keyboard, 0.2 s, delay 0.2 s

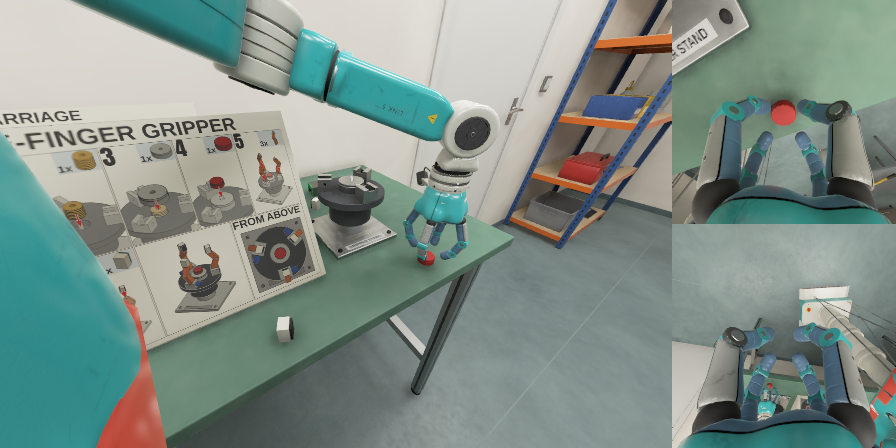R 457 -8 -84, 0 100 0, -100 0 4, 33, tips 0 -23 123, 23 0 123, 0 23 123, -23 0 123. L 179 275 341, 0 100 0, 64 0 77, 43, tips 0 28 123, 28 0 123, 0 -28 123, -28 0 123. Base. Head 44 33. Camera 314, 0 55 84, 100 0 0

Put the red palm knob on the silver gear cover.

L> f9
